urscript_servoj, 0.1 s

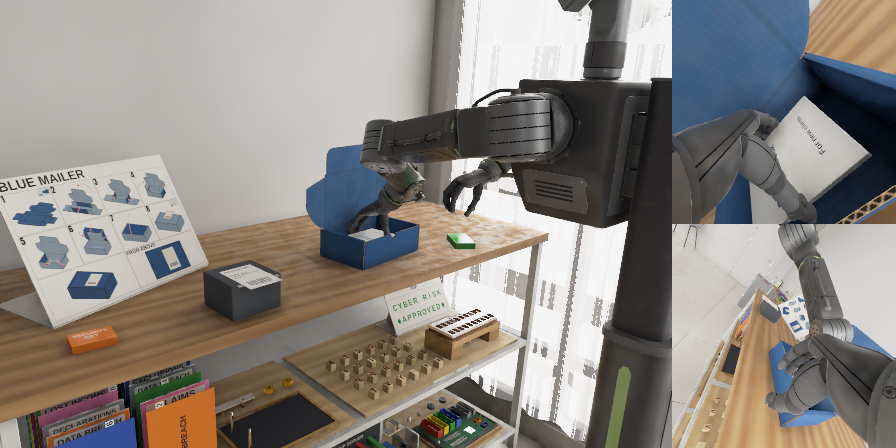R joints 57 68 -76 121 98 -32 -33, 429 -130 143, 10 29 -95, 33 90 30, 34, tips 12 16 104, 17 63 106, 3 63 105, -10 63 102, -23 65 92. L joints 80 3 -111 65 47 -66 85, 618 -1 43, 0 15 -99, -99 -12 -2, 81, tips 12 19 99, 17 -96 101, 4 -95 102, -10 -94 101, -24 -88 86. Torso joints 740. Base. Camera -423 985 487, 74 -61 -27, -63 -77 2
servoj([1.0012, 1.1839, -1.3216, 2.1192, 1.7043, -0.5531, -0.5736]) # right
rq_move(146) # right
set_thumb([0.012, 0.016, 0.104]) # right
set_index([0.017, 0.063, 0.106]) # right
set_middle([0.003, 0.063, 0.105]) # right
set_ring([-0.010, 0.063, 0.102]) # right
set_little([-0.023, 0.065, 0.092]) # right
servoj([1.3928, 0.0555, -1.9337, 1.1265, 0.8186, -1.1573, 1.4906]) # left
rq_move(0) # left
set_thumb([0.012, 0.019, 0.099]) # left
set_index([0.017, -0.096, 0.101]) # left
set_middle([0.004, -0.095, 0.102]) # left
set_ring([-0.010, -0.094, 0.101]) # left
set_little([-0.024, -0.088, 0.086]) # left
set_torso([0.740])
set_base([0.000, 0.000, 0.0000])

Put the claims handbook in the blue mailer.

servoj([1.0021, 1.1846, -1.3211, 2.1203, 1.7053, -0.5541, -0.5728]) # right
rq_move(148) # right
set_thumb([0.013, 0.016, 0.104]) # right
set_index([0.017, 0.062, 0.106]) # right
servoj([1.3444, 0.0232, -1.9720, 1.0552, 0.7959, -1.1020, 1.5128]) # left
set_thumb([0.009, 0.008, 0.102]) # left
set_index([0.018, -0.087, 0.104]) # left
set_middle([0.005, -0.092, 0.103]) # left
set_ring([-0.009, -0.083, 0.104]) # left
set_base([0.000, 0.000, -0.0002])
